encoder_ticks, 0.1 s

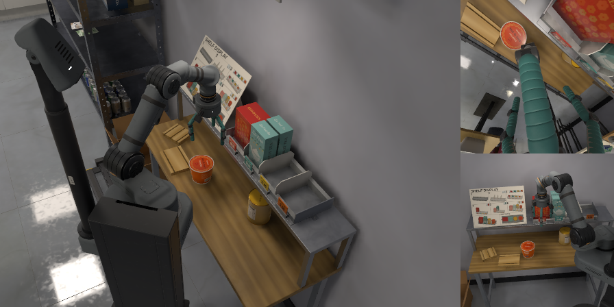R joints -60 84 38 82 -20 69 -74, 531 -45 365, 2 -3 -100, 53 -85 3, 128. Torso joints 943. Base. Camera -748 -391 1512, 72 14 -68, 23 -97 4
1370,2999,2478,2982,1819,2832,1205,128,943,0,0,2048

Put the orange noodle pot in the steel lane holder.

1291,3043,2546,2980,1848,2749,1302,128,944,0,0,2048
